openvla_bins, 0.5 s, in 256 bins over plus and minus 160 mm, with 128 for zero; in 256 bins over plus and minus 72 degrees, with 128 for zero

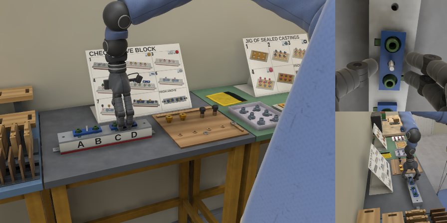R -161 32 1064, 3 93 36, 39 32 -86, 38, tips 0 -30 176, 15 30 178, -15 30 178. Camera 520, 0 -92 -39

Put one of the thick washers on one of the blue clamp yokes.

128 112 121 129 128 128 68 128 126 128 128 128 128 128 129 128
